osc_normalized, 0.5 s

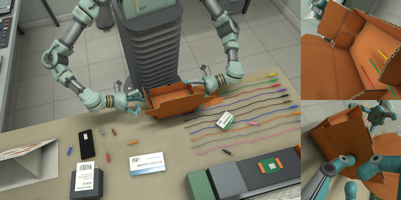R 457 -203 106, 15 91 -38, 83 10 55, 9, tips 0 0 147, 16 9 108, -17 10 109. L 495 22 87, -16 -95 -27, -83 28 -48, 142, tips 0 100 134, 83 -48 137, -89 -51 133. Base. Camera 926 -297 944, -47 13 -87, 38 92 -7

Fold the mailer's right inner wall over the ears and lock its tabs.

[0.018, 0.096, -0.002, 0.099, 0.310, -0.125, 0.86, 0.000, 0.000, 0.000, 0.000, 0.000, 0.000, 0.000, 0.000, 0.000, 0.000, 0.000, 0.000, 0.000, 0.000, 0.000, -1.00, 0.000, 0.000, 0.000, 0.000, 0.000, 0.000, -0.008, 0.000, 0.001, 0.000, 0.000, 0.000]
